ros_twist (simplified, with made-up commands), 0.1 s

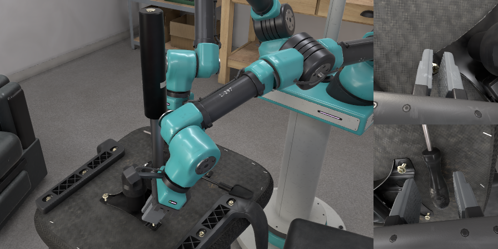R 645 -140 852, 17 6 -98, -98 -10 -17, 45. L 918 45 830, 40 -33 -85, -65 -76 0, 12. Camera 1319 519 1450, -63 -57 -53, -67 74 0

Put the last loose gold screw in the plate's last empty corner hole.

right_twist: {linear: {x: 0.000, y: 0.000, z: 0.000}, angular: {x: 0.00, y: 0.00, z: 0.00}}
right_gripper: {position: 0.045}
left_twist: {linear: {x: 0.003, y: 0.002, z: -0.005}, angular: {x: 0.00, y: 0.00, z: 0.00}}
left_gripper: {position: 0.008}
